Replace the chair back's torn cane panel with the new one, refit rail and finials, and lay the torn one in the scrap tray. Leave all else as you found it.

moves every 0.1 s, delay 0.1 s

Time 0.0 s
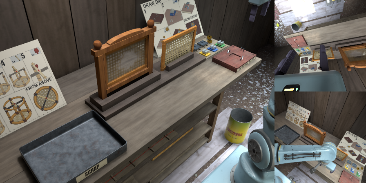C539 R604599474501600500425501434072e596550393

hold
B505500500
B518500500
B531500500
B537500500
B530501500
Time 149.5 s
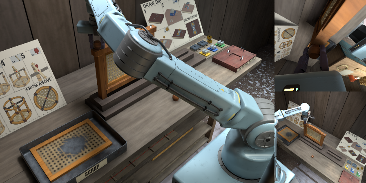C539 R468622466500600500600500494028e500584392

hold
hold
R500501500500501500514
hold
hold
hold
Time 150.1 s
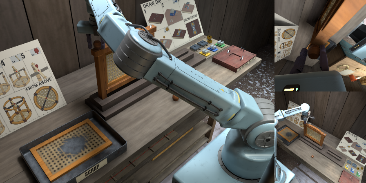C539 R468622466500600500600500493042e500585392

R500500500
hold
R501495500
R502487500e500499502
R508479499500496500500e503494500
R516477496500490500500e512480496
R529479492500481500500e522466487
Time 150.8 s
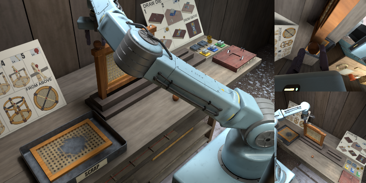C539 R471616466500600500600500498042e502580391

R542487487501469500500e529459477
R550497485501459500500
R556505486500453500500
R555515492500450500500
R549525498500449500500
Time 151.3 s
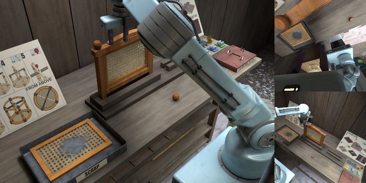C539 R496613459499600500578500562042e522558380

R542535504500449500500
R536544510501451500500
R530549514501453500500
R526551515501455499500
R524551516500456500500
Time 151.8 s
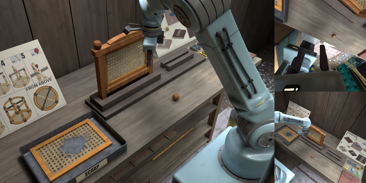C539 R516635463500600500497500600042e533550392

R524552517500456500500
R524551517501457500500
R524551516501457500500
R524551516500456500500
R524550517500456500500
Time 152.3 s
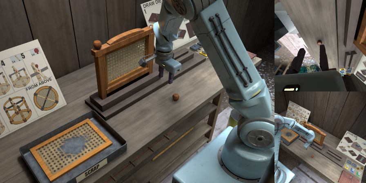C539 R529664471500600500424500565042e535556417

R521544515500462500500
R518537512500469500500
R512526509501477500500
R507516505501485500500
R504508502500492500500
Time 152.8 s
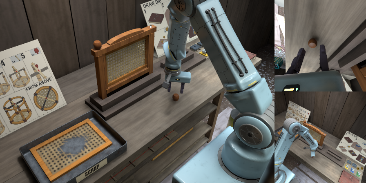C539 R539684478500600500401500511042e540563436

R502503501
hold
hold
hold
hold
R501505500
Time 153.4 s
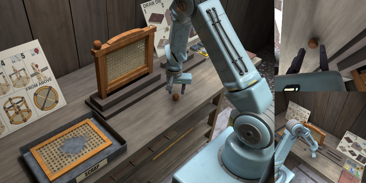C539 R539685478500600500400500507042e541563437

R502512500
R503516500
R504516500
R503513500
R502509500500500500460
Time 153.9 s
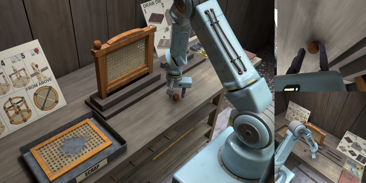C539 R541692478500600500400500507042e541568443

R500504499500500500460
R501501500500500500460
hold
R500500500
R500500500500500500460
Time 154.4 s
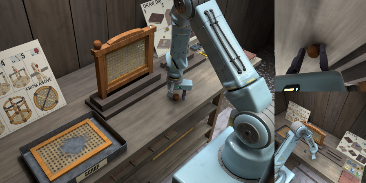C539 R541694478500600500400500507037e541568444

R500500500
hold
R500498500
R500490500500499500500
R500478500500495500500
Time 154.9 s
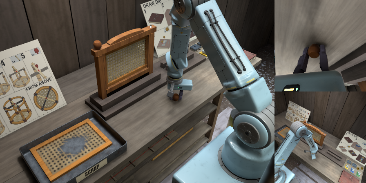C539 R541693478500600500400500507029e541567443

R499462502500481500500
R499450505500467500500
R499441506500456500500
R499438507500450501500
R499436507500447501500
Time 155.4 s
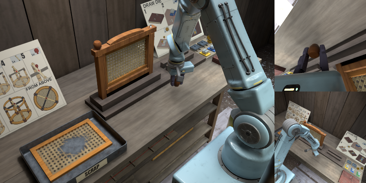C539 R540668480500600500411500454029e553552429

R499437507500448500500e530478476
R498440507501450500500e525483478
R498445506500453500500e522487483
R498448508500454500500e518491488
R496453510500455500500
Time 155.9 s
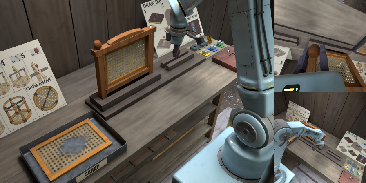C539 R540635484500600500485500401029e567542418

R493457512500455501500
R488465517500454501500
R483472522500453500500
R477481529500452500500
R474489534500452500500
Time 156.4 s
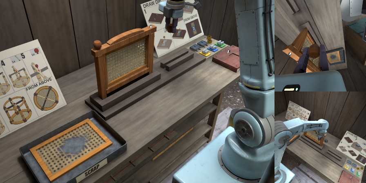C539 R534615493500600500566500425029e568545424

R472497536500455500500
R472502534500460501500
R478504527500470501500
R486503518500480501500
R493502509500490500500
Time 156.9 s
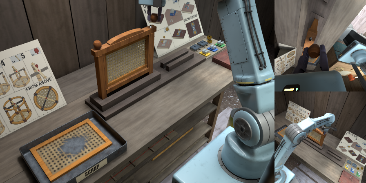C539 R521614511500600499599500486029e561557441

R497501503501496500500
hold
hold
hold
hold
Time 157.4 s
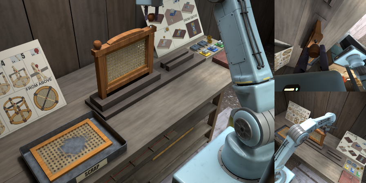C539 R520615512500600500600500492029e561557442

R500505500
R500510500
R500511500
R500509500
R500508500
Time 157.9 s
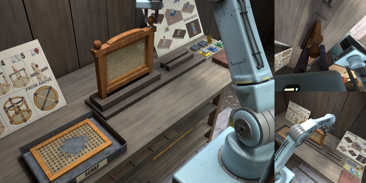C539 R520619512500600500600500492029e561558442

R500507500
hold
hold
hold
R500501498499513500500
R499501496499528500500
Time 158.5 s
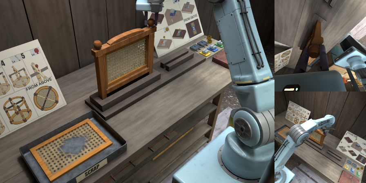C539 R520620512500600500599500490029e561558442

R498501495499540500500
R497501495499549500500
R496501495500552499500
R496501496500553499500
R495501497499552500500
